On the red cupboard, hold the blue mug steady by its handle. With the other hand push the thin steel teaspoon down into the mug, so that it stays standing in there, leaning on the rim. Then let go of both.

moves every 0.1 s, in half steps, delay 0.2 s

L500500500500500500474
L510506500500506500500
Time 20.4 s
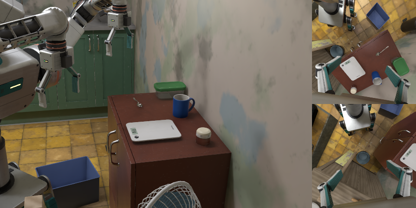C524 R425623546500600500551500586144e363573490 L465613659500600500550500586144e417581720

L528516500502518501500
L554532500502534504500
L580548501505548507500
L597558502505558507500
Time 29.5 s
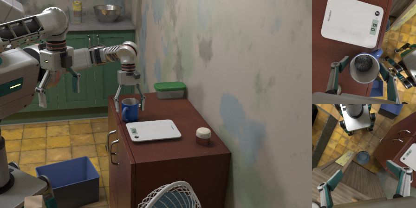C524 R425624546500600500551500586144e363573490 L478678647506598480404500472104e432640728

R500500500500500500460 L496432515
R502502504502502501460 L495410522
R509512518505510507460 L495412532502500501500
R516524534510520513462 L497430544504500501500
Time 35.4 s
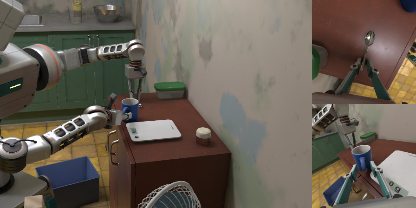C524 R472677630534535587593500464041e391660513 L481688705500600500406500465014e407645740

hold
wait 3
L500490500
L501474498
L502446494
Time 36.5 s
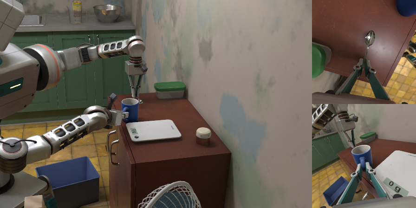C524 R472677630534535587593500464013e391660512 L481682704501600500407501464008e409642740

L533446390524452515500
L535452379524448517500
L536452374523446519500
L536454374520444519500
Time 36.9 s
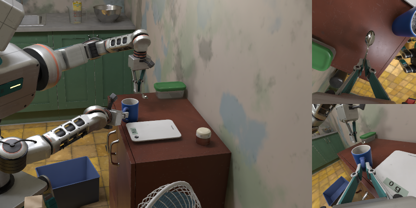C524 R472677630534535587593500464013e391660512 L485670692494599509415500447008e425633733

L536450377520444519500
L536448377519444521500
L535450376517444524500
L534452373514444524500
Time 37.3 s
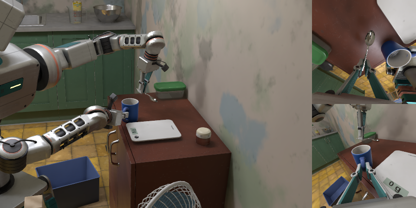C524 R472677630534535587593500464013e391660512 L492663671477596518436499423008e446618715

L532454376513446526500
L520456390508444528500
L508458411507444529500
L487462446504440529500
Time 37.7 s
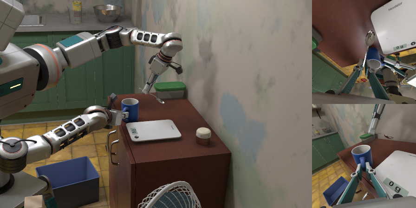C524 R472677630534535587593500464013e391660512 L497655651458589516464500407008e458604690

L469466475502440530500
L453470495499438530500
L444472506496438533500e479508579
L440474510492438535500e475528609
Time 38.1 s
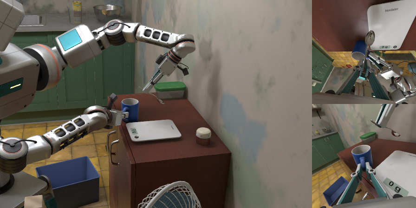C524 R472677630534535587593500464013e391660513 L497648639440580502497500400008e460594674

L440474510489438535500e466548630
L441474509488438534500e459570642
L441474509485436531500e444584651
L444474508483438530500e431596648
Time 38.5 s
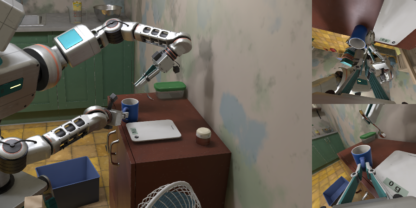C524 R472677630534535587593500464013e391660512 L487644640430567476532499405008e456597689

L447474508480440528500
L457476506481448523500
L466480503485460519500
L480488502491476511500
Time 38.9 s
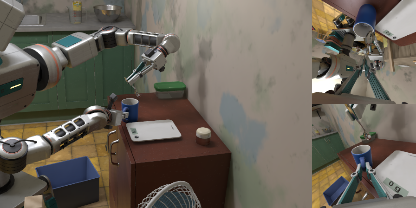C524 R472677630534535587593500464013e391660512 L478640641434552446563499422008e446612713

hold
L497498500
hold
hold
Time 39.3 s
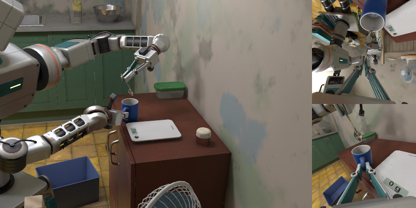C524 R472677630534535587593500464013e391660512 L473637642441543431576500435008e437622724

hold
L502516501
L500532503
L500554503
L500566503
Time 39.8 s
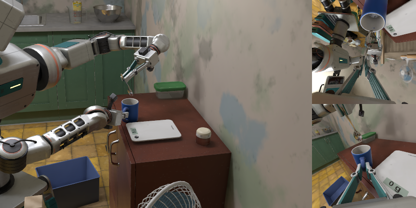C524 R472677630534535587593500464013e391660512 L473639642441543431576500435008e437623724

L500576500
L500578500
L500574500
L500568500
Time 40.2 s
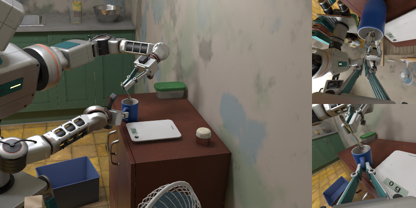C524 R472677630534535587593500464013e391660512 L474649642441542431576500435008e437625725

L500558500
L500548500
L500536500
L500526500
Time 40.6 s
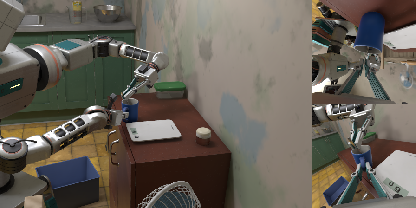C524 R472677630534535587593500464013e391660512 L473660642441542431576500435008e437626725

hold
hold
hold
hold
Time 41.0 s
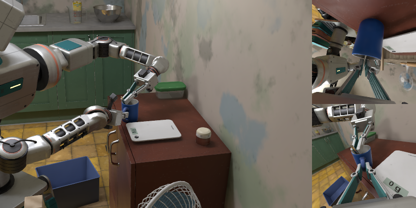C524 R472677630534535587593500464013e391660512 L473664642441543431576500435008e437627725

hold
hold
hold
hold
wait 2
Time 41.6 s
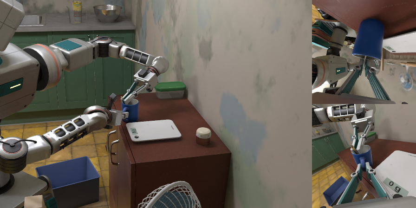C524 R472677630534535587593500464013e391660512 L473664642441543431576500435008e437627725

hold
hold
hold
hold
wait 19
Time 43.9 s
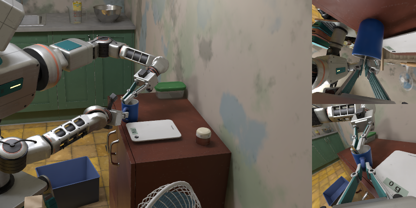C524 R472677630534535587593500464013e391660512 L473664642441543431576500435007e437627725

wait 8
L500500500500500500520
hold
hold
hold
hold
hold
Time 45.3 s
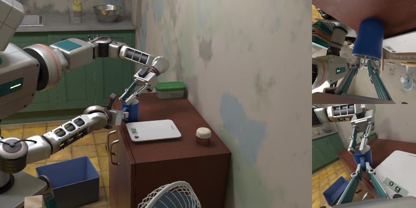C524 R472677630534535587593500464013e391660512 L473664642441543431576500435028e437627725

R500500500500500500533 L503498503
L508490509
R500500497 L516476518
R498498493 L524460530
R491492477 L534448538
R481482454 L539438544
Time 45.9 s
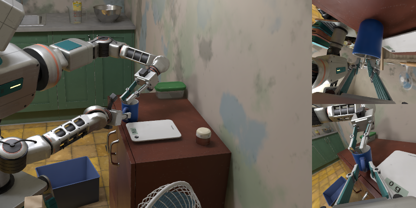C524 R472677630534535587593500464047e391660512 L475663643441543431576500435028e437626724

R471470428 L540432546
R464456406 L540428546e516472480
R460444400 L535432542501502498500e518470478
R462440404 L528440536505504497500e518470478
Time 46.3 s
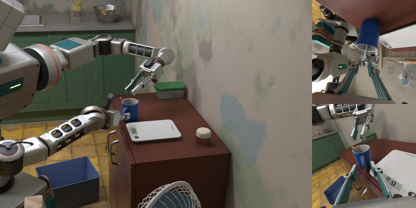C524 R469675624534535587593500464046e389659505 L481653650442543431576500435028e439623723

R468444422 L514456527513508487540
R476460447 L496476517523514478540
R487476471 L479496506534522468540
R496490486 L467510499540526460540
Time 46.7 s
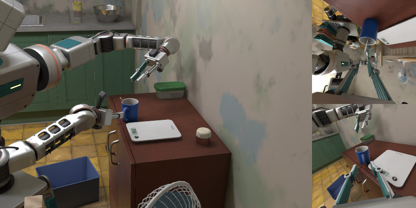C524 R463665608534535587593500463046e384655489 L485643657442546433575500434029e441618719

L465518492544528453540
L470520489542528449535
L480524484540530445500
L491528477537530445500
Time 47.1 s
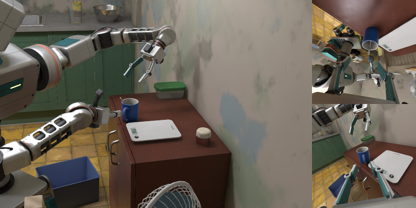C524 R462662604534535587593500464046e383654486 L481643657446570453566500425108e440614720

L500530469534530445500e501480493
L505530465533528444500e504486493
L507528467527524448500
L507522472520520457500
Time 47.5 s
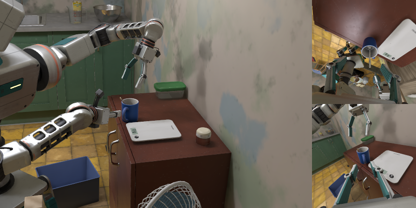C524 R462662604534535587593500464046e383654486 L479648654466592479552500415118e439610720

L505516481513514469500
hold
L501504496
hold
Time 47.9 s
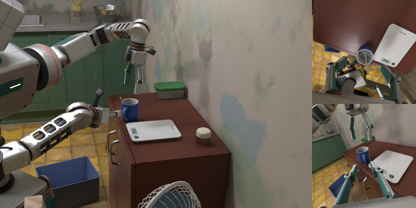C524 R462662604534535587593500464046e383653486 L480652649490599496541500409118e439608718

L500500500500502500500
hold
hold
hold
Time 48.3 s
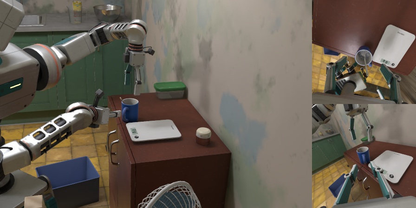C524 R462662604534535587593500464046e383653486 L480652648493600497539500408118e439608718

hold
hold
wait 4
L498520499
L496542499500498500500
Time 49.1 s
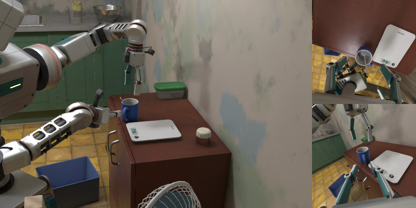C524 R462662604534535587593500464046e383653486 L480652648493600497539500408118e439608718

L494574498
L493592496
L491600495
L490594497
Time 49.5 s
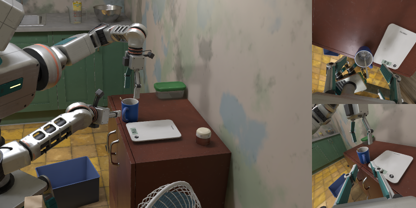C524 R462662604534535587593500464046e383653486 L479658648493600497539500408118e439610719

L491574498
L496552499
L498530499
hold
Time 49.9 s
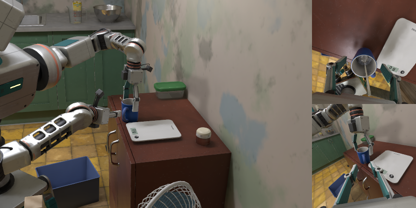C524 R462662604534535587593500464046e383653486 L478673648492600497539500408118e439616721

hold
L500500500500498500460
L500500500500498500460
L500500500500500500460
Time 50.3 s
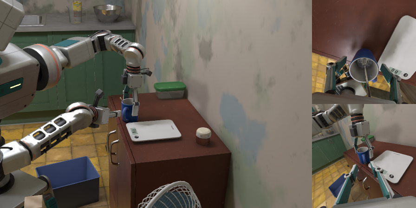C524 R462662604534535587593500464046e383653486 L478677647493600497540500408118e439618721

L500500500500500500460
L500500500500500500460
L500498500500500500490
L500498500500500500490
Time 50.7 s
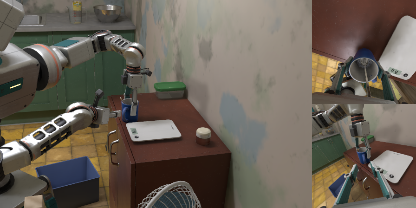C524 R462662604534535587593500464046e383653486 L478677647493600497540500408077e439618721

L500498500500500500490
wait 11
L500488500
L500476500
L506464502500494500500
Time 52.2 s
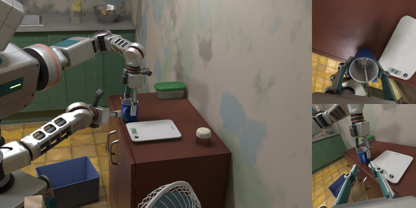C524 R462662604534535587593500464046e383653486 L478677647493600497540500408077e439618721

L513458503500486500500
L528464507500470500500
L541474510500458500500e507498495
L551486513500444500500e507502495
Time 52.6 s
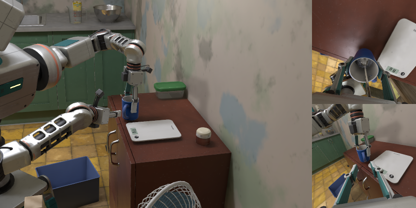C524 R462662604534535587593500464046e383653486 L479673648493600497543500410077e439616721

L557494516500438500500
L561496517500432500500
L563498518501432498500
L564498519501430498500
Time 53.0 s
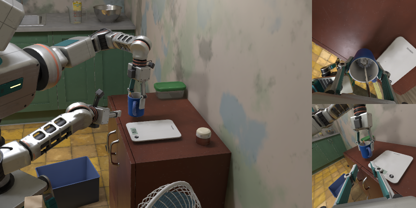C524 R462662604534535587593500464046e383653486 L487670650494600494570500428077e440615720

L564498519501430498500
L564496519498430499500
L564498516500432500500
L566498518500432500500
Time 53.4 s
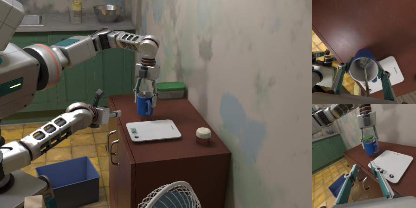C524 R462662604534535587593500464046e383653486 L497670653496600493590501457077e442614718

L566498518501430498500
L564496519501430498500e518498481
L563496518500430497500
L563496518498430499500
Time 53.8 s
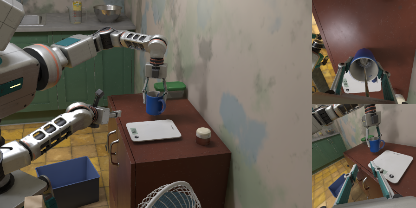C524 R462662604534535587593500464046e383653486 L508670656499600492600501496077e444612715

L563498518500430500500
L564496519501430498500
L563498518501432498500
L563498518501432498500
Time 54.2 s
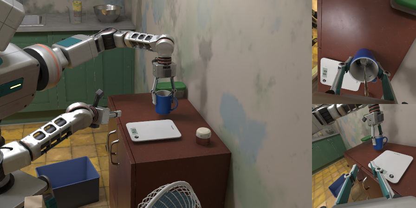C524 R462662604534535587593500464046e383653486 L520670660502600492591501541077e448611710

L561496517501434498500
L559496517501436498500
L556498517501440498500
L547504515500450497500
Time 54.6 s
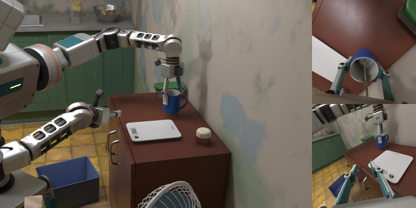C524 R462662604534535587593500464046e383653486 L529670662504600494572501569077e451610705

L535512511498460499500e519512477
L523524506498474499500
L513532503
L504532501
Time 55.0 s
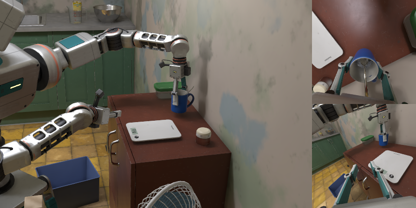C524 R462662604534535587593500464046e383653486 L537671665506600496547500588077e455610700

L500522500
L500512500501500498500
L500504500
hold
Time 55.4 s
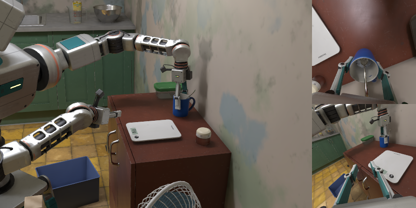C524 R462662604534535587593500464046e383653486 L539676665507600496542501591077e456613699

hold
hold
hold
hold
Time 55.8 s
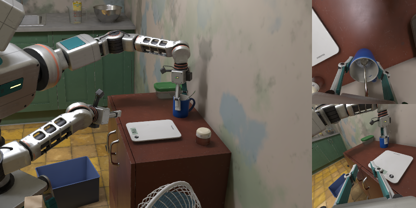C524 R462662604534535587593500464046e383653486 L539677665507600497542500591077e456613699

L499496502500500500526
L500500500
hold
L498502499
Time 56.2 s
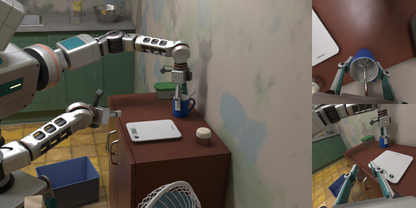C524 R462662604534535587593500464046e383653486 L539677665507600497542500591077e456613699

hold
L499490502
L497474503
L496450502
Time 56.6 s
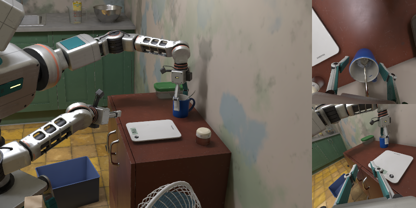C524 R462663604534535587593500464046e383654486 L539677665507600497542500591103e456613699

L496424502
L493398502
L492382504
L491376505e495446478
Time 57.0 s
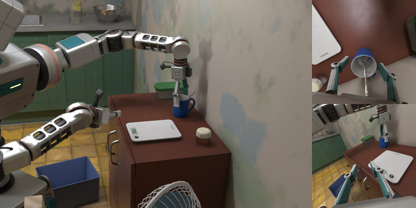C524 R462662604534535587593500464046e383654486 L538671665507600497542500591103e455610699

L491376505e494446472
L492388504e497450469
L493410502
L496440502
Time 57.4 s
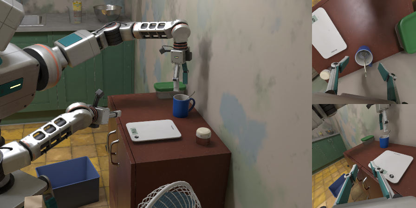C524 R462662604534535587593500464046e383654486 L537651666507600496542500591103e454601696

hold
hold
L500498500
hold
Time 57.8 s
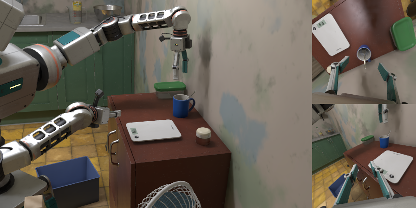C524 R462662604534535587593500464046e383654486 L536639667507600496542500591103e453595692

hold
hold
hold
hold
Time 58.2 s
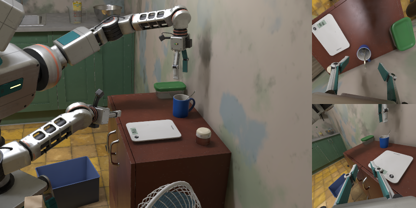C524 R462662604534535587593500464046e383654486 L536638667507600497542500591103e453595692

hold
hold
hold
hold
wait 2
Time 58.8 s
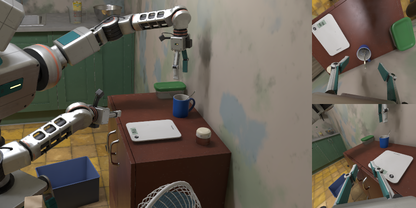C524 R462662604534535587593500464046e383654486 L536638667507600497542500591103e453595692

hold
hold
hold
hold
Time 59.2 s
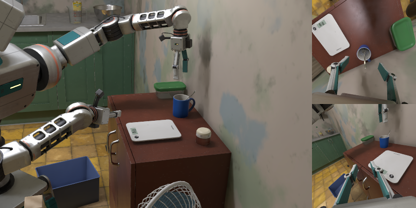C524 R462662604534535587593500464046e383654486 L536638667507600497542500591103e453595692

hold
hold
hold
hold
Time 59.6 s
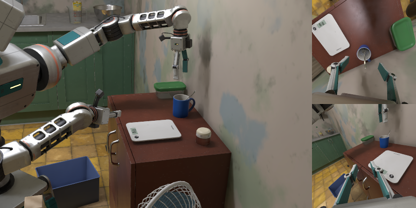C524 R462662604534535587593500464046e383654486 L536638667507600497542500591103e453595692

done
